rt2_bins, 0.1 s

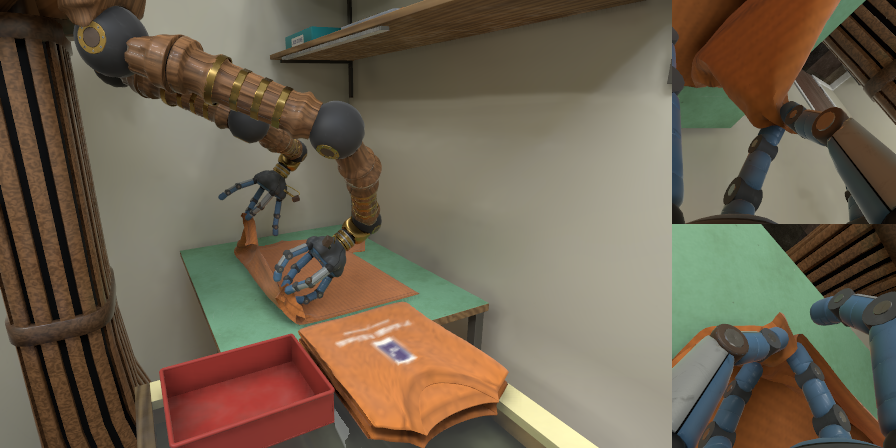R 413 -203 905, -85 0 -53, -1 100 3, 2, tips 0 -8 178, 45 0 179, 0 14 179, -45 0 179. L 431 255 998, -67 1 -74, 0 -100 0, 0, tips 0 8 181, 124 0 174, 0 -11 183, -115 0 177. Base. Camera 88 -1196 1377, 41 87 -28, 90 -43 -3

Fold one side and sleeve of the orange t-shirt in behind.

0 131 128 127 128 128 128 255 128 128 128 128 128 128 128 128 128 128 128 128 134 128 124 128 128 128 254 128 128 128 128 128 128 128 128 128 128 128 128 128 128 128
